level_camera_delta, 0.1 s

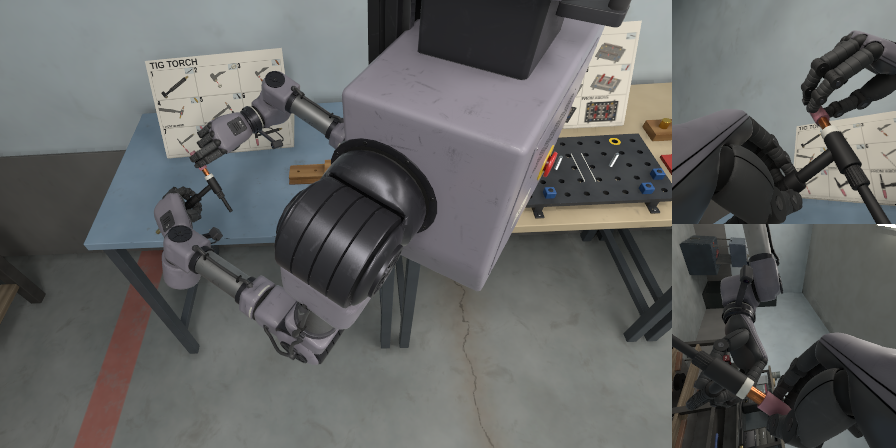R -365 674 755, -88 45 -15, -10 -49 -86, 13, tips 15 33 124, 22 60 125, 5 60 125, -12 43 56, -28 40 51. L -398 752 701, 5 58 81, 55 66 -51, 14, tips 15 -31 124, 22 -60 126, 5 -60 125, -12 -60 122, -30 -55 109. Base. Camera 1803, -6 78 63, 100 7 0

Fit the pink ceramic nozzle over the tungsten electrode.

R500500500500500500487t502520493i499490497m500491496r500500500l500500500 L500500500500500500486t505461480i498521491m500512494r499503499l500500500 B500500500
